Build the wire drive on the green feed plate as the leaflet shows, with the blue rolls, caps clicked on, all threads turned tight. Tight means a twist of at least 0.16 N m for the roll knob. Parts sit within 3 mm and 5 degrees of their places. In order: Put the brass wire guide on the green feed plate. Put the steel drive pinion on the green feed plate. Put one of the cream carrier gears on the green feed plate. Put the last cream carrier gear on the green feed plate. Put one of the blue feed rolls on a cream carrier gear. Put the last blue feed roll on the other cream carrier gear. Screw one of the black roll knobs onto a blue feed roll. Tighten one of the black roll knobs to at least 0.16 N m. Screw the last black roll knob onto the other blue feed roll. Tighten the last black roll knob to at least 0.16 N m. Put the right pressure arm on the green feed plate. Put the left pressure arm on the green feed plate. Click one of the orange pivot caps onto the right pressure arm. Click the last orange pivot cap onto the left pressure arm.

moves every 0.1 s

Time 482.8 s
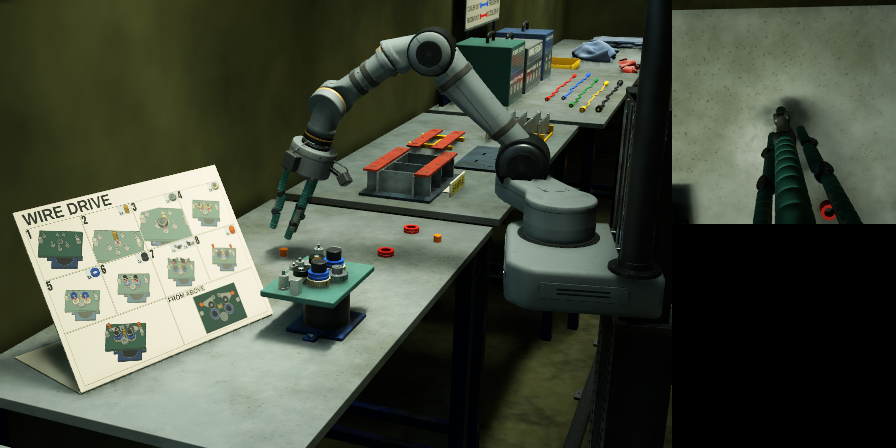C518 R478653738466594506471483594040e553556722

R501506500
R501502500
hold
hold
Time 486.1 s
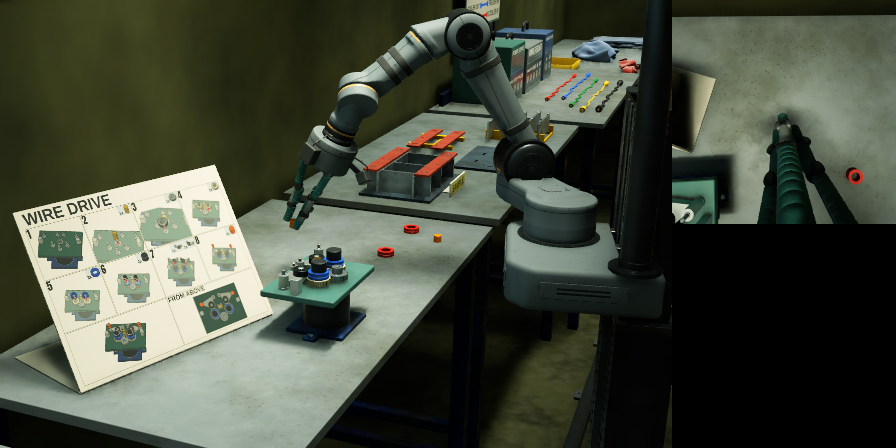C518 R484641712457589514474473593018e567546708

R514480450495500498500
R515482450495500496500
R515483449495500496500
R514485447496500496500
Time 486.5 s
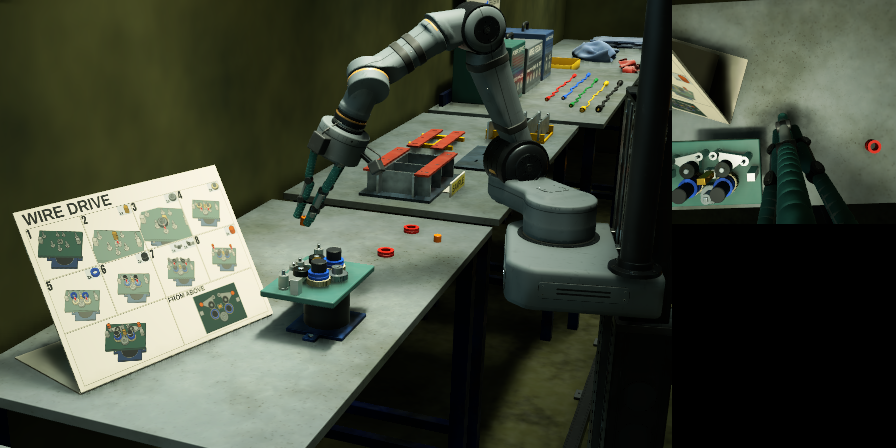C518 R491632691460591508473481594018e572542702

R514487448498500495500
R513491452500500495500
R511496458502500496500
R508503470
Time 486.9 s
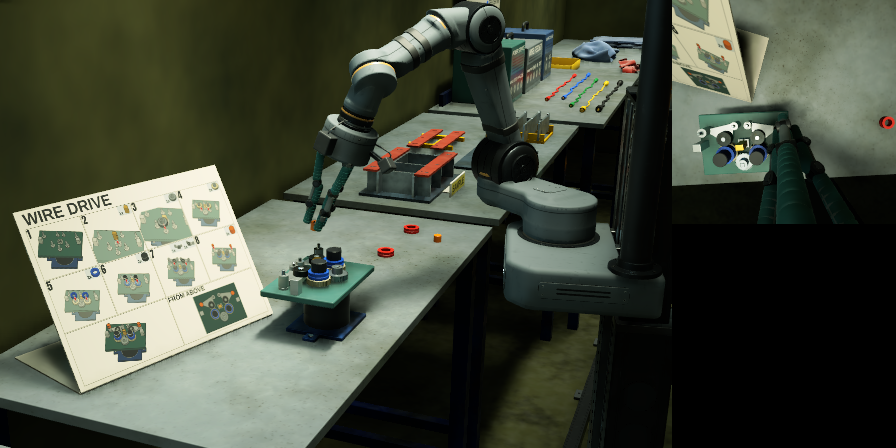C518 R496628671466594507472483594018e570541694

R504509483
R502510493
R501507498
hold
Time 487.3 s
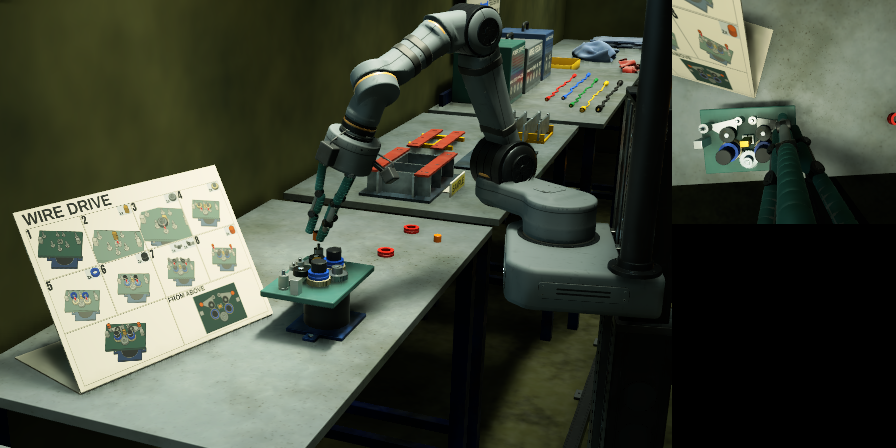C518 R498632666467594508472482594018e568542691

R500501500
hold
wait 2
R500501500
R501502500499500500500
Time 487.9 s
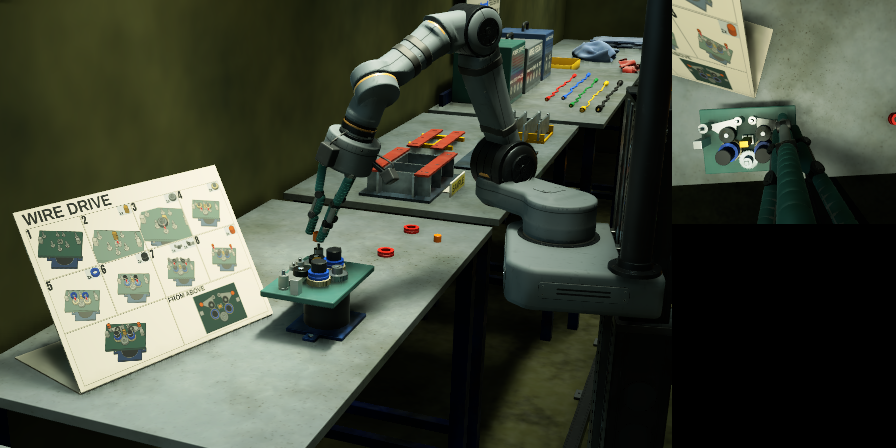C518 R498632666467594508472482594018e568542691

R502504500
R502505500
R501505500
R500505500
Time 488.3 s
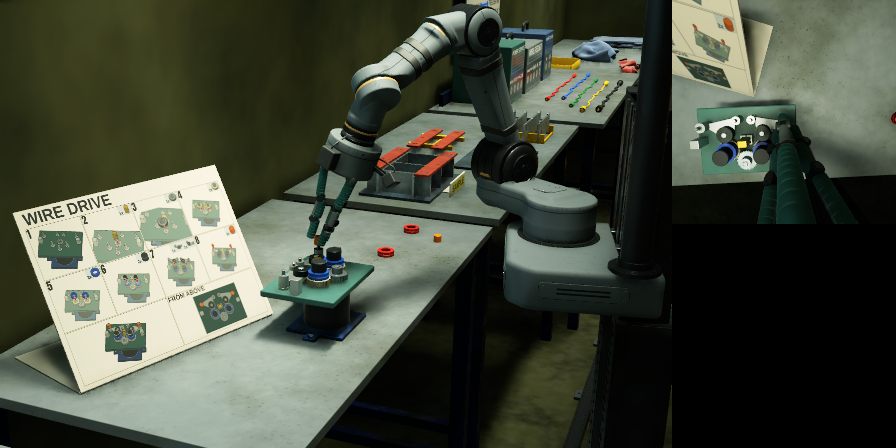C518 R498634666466594507472483595018e568542692

R500505500e500504499
R500505500e499505499
R500505500
R500505500
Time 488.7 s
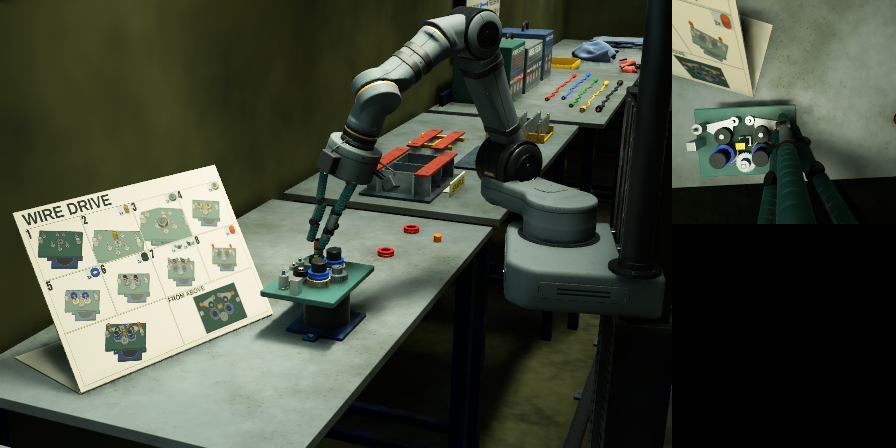C518 R498636666466594507472483595018e568543691

R500507500
R500508500
R500509499
hold
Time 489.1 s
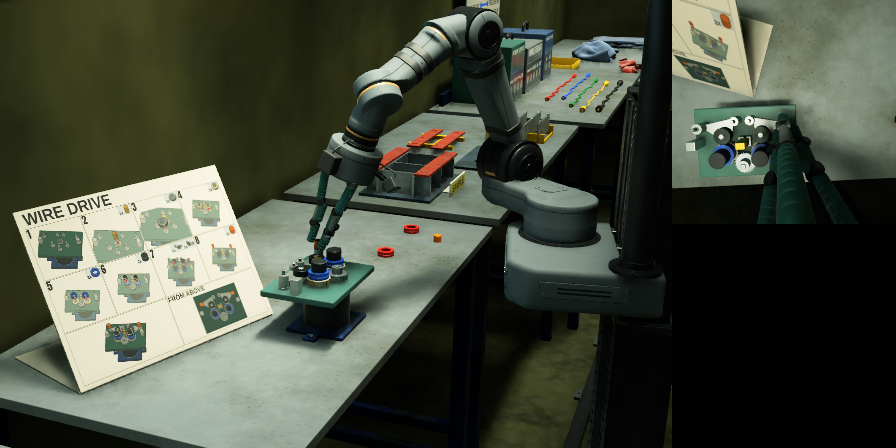C518 R498636666465594507472483595018e568543691

R499501500500500499500
hold
hold
hold
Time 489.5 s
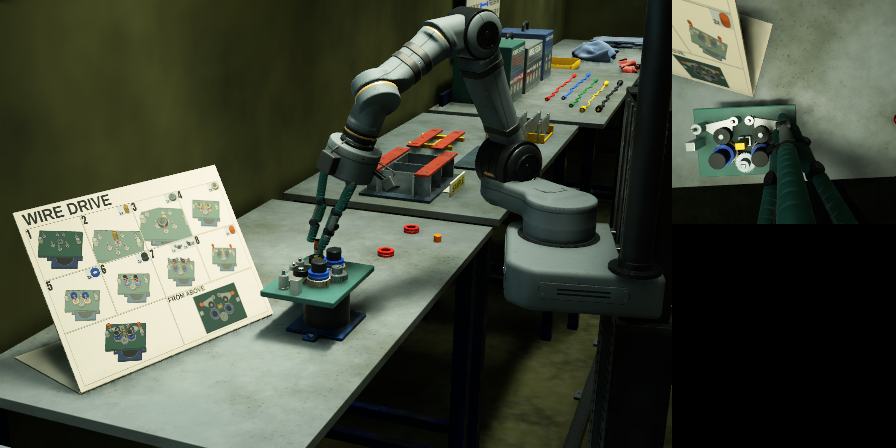C518 R498636666467594507472483595018e568543691

hold
hold
R500499499
R500497499
hold
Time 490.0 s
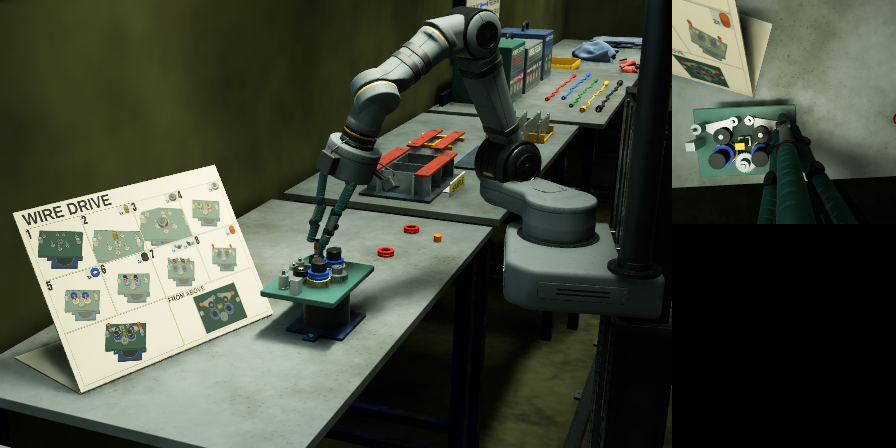C518 R498636666467594507472483594018e568543691

R500496499
hold
hold
R501500500500500500500
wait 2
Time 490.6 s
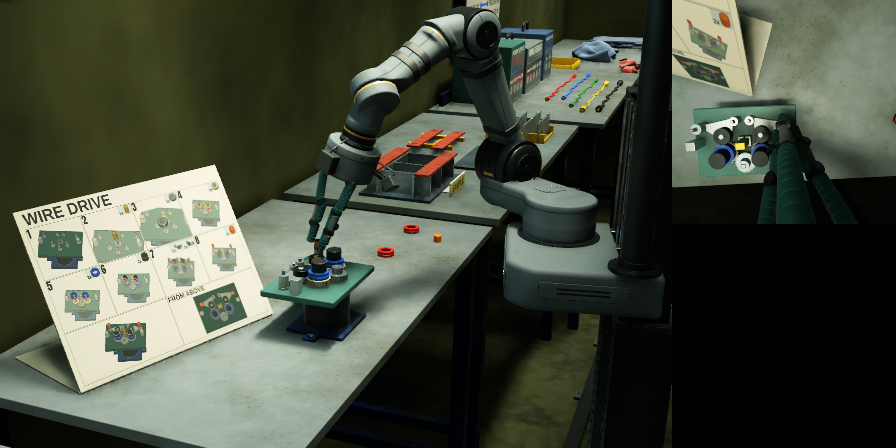C518 R498636666467594507472483595018e568543691

hold
R501500500500500500510
R501500500500500500508
hold
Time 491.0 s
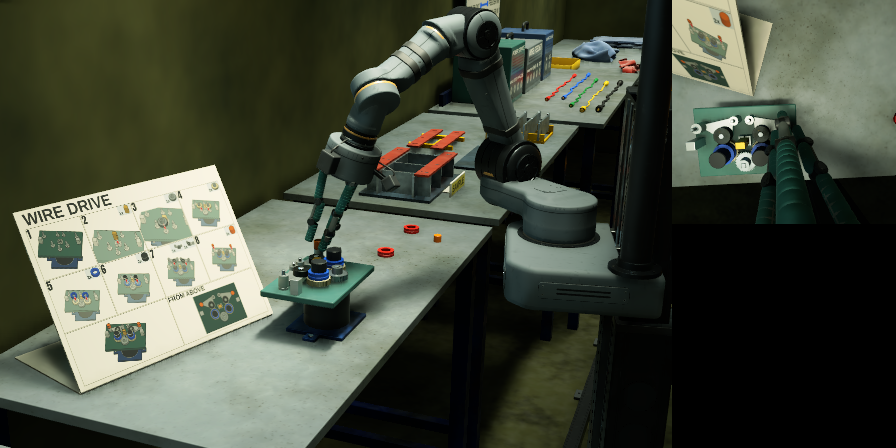C518 R498636666467594507472483594026e568543691

hold
R500496500500500501514
R500485500
R504478507499502501500
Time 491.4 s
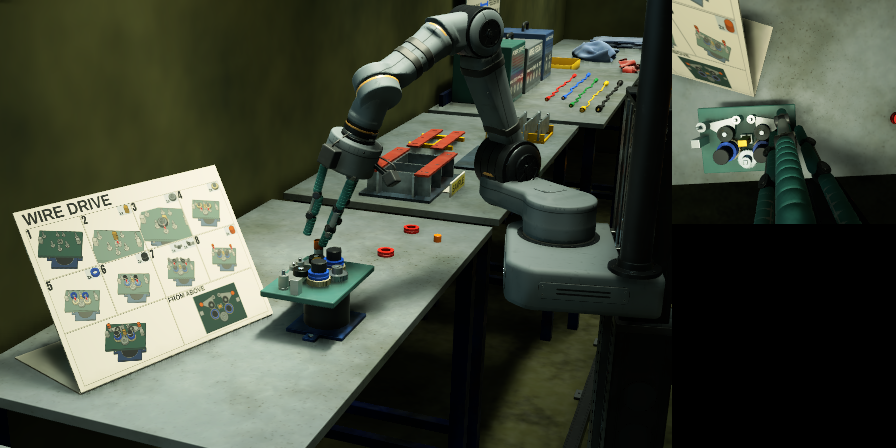C518 R499632666466594507472483595037e569543692

R515483522498504501500
R526492537497507502500
R531498544496511503500
R532502546497513503500
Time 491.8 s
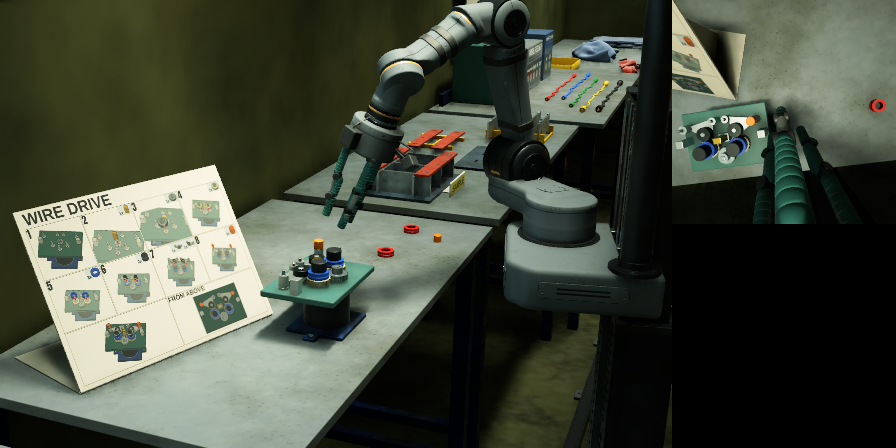C518 R509629682463593507485487598040e583539702

R532504546498515502500
R532505545498516502500
R532506545498518501500
R532507545498519499500
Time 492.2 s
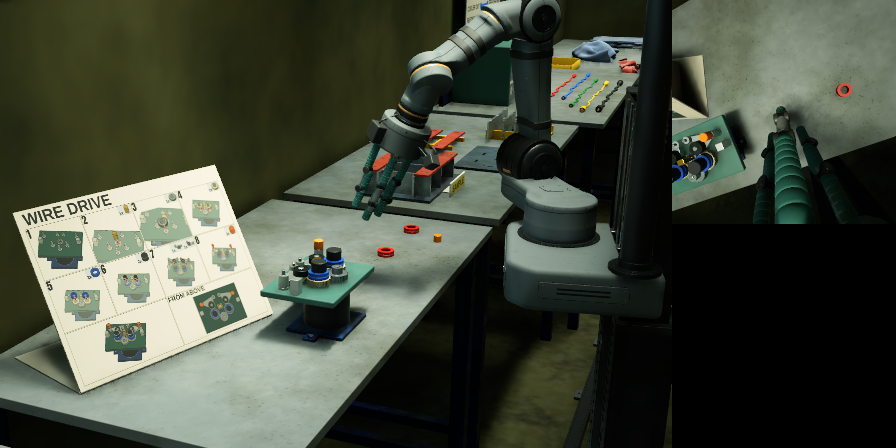C518 R523631702463592513510491599040e599537710

R530507544498519497500
R529508543498519497500
R529508542498519497500
R530509542499519498500
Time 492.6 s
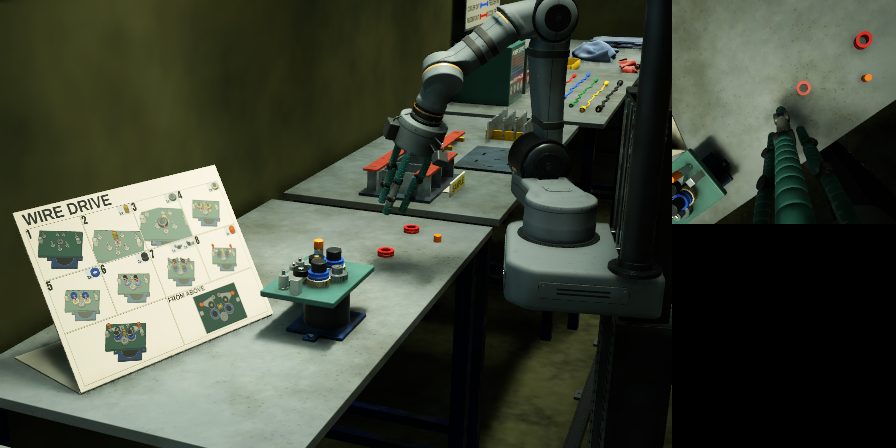C518 R536634721470594518537494593040e609537712

R530510543501520498500
R531511544502519498500
R531512545503518498500
R532514546504518498500
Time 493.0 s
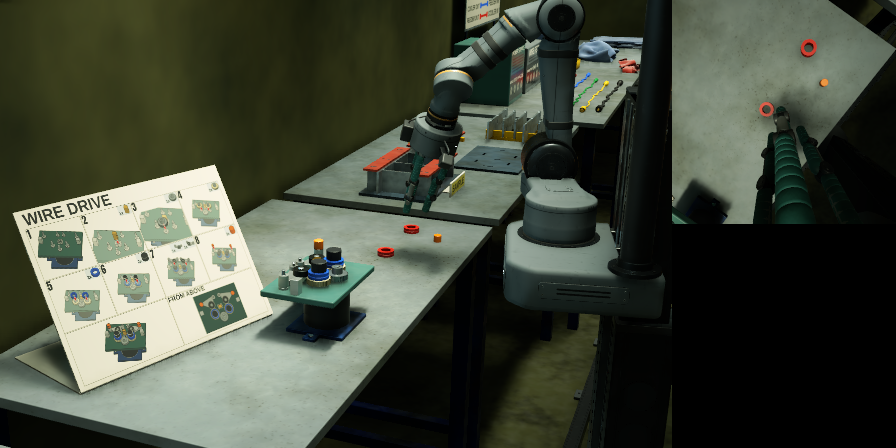C518 R549639740479594527561491579040e613537712

R531515546504516496500
R529517544503513495500e490504509
R526520540502510495500
R523522533501506496500
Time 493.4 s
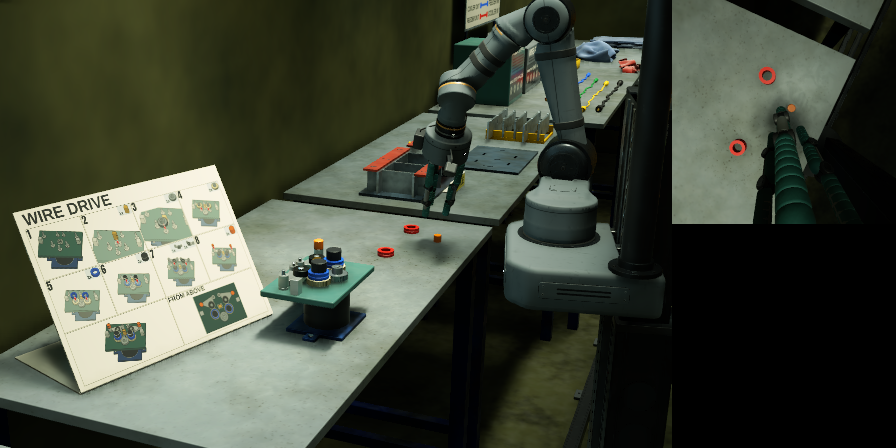C518 R562648758491594533574484566040e609539716

R513523521501503498500
R506522511
R502516503
R500509500
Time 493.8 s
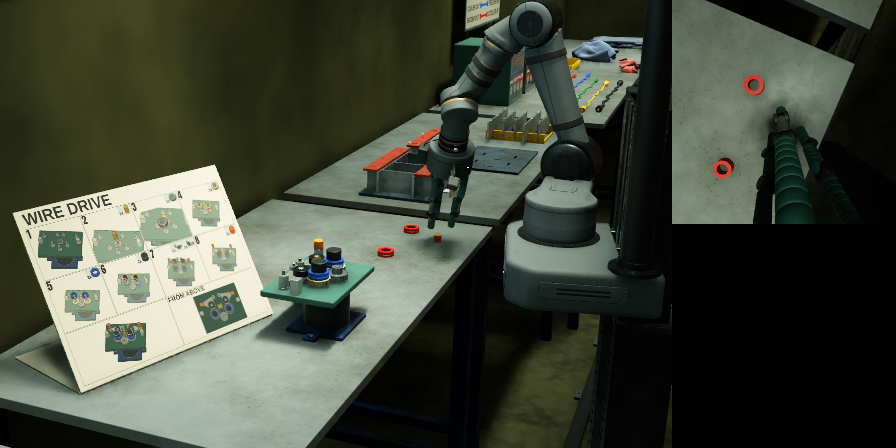C518 R565656762493594533575483564040e604541721

hold
hold
hold
hold
hold
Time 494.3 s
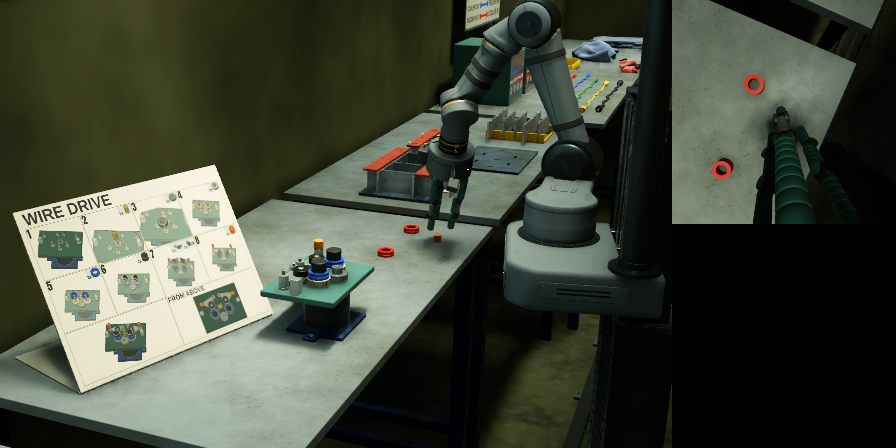C518 R564656762493594534574483564040e603541721

R499506501500499500496
R499513502500499500492
R499516501
R499515500500500500494
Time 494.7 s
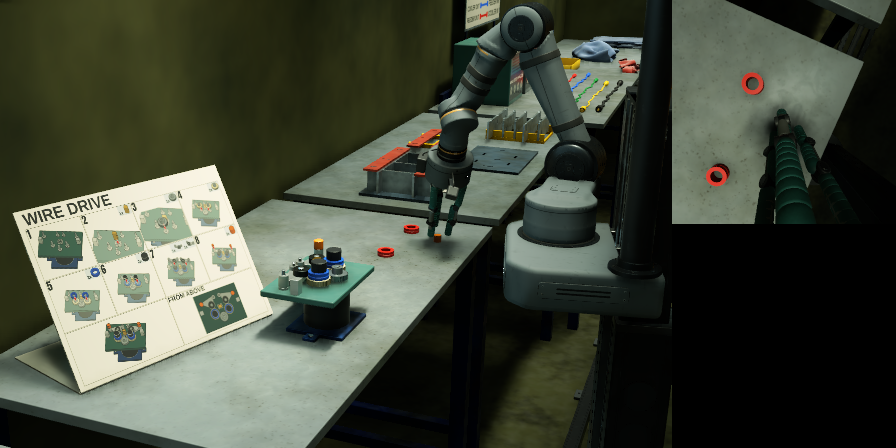C518 R564661763493594534574483565032e600543723

R500512500
R500509500
R500505500
hold
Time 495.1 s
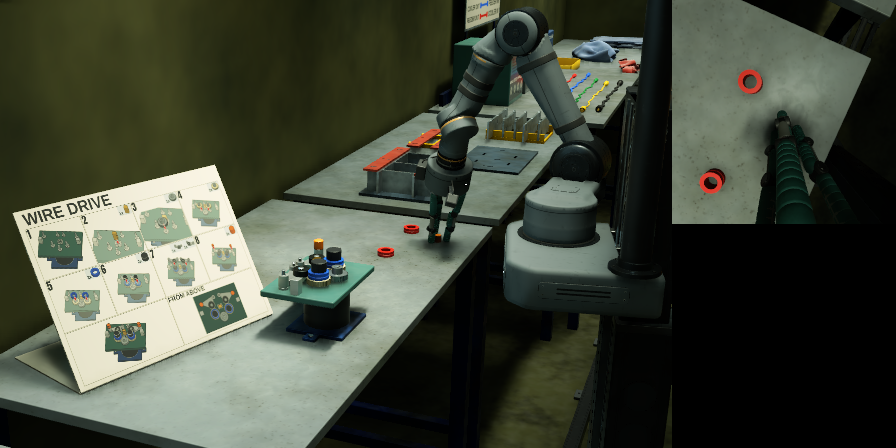C518 R564665763493594534574482565027e598546724

hold
R500500500500500500483
hold
hold
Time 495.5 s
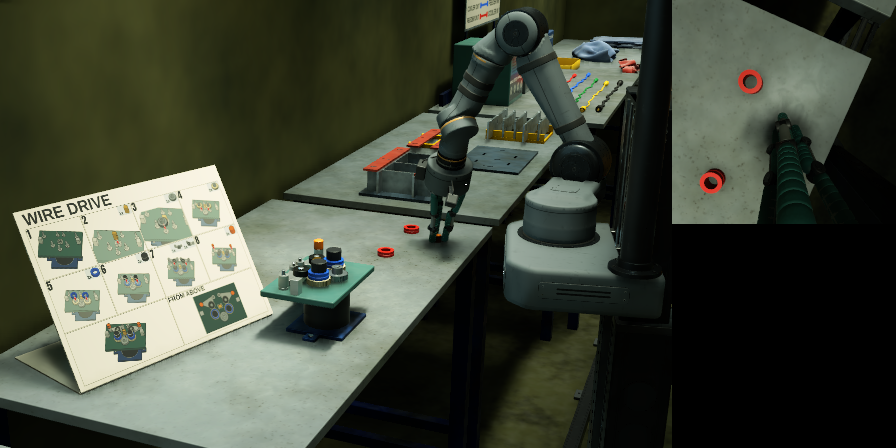C518 R564665763493594534574482565019e598546724

hold
hold
hold
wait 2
R499490498500499501500
